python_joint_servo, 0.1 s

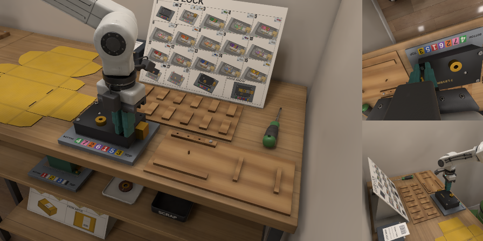R joints -62 80 129 115 -61 -61 117, 616 38 922, 0 0 -100, 3 100 0, 13. Torso joints 610. Base. Camera 155 -299 1368, 74 31 -60, 41 -91 4
arm.servo_j([-1.074, 1.393, 2.252, 2.011, -1.066, -1.067, 2.038])
arm.gripper.move(0.013)
torso.move(0.610)
base.move(0.000, 0.000, 0.000)

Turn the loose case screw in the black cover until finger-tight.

arm.servo_j([-1.172, 1.293, 2.179, 2.022, -1.014, -1.185, 1.617])
arm.gripper.move(0.022)
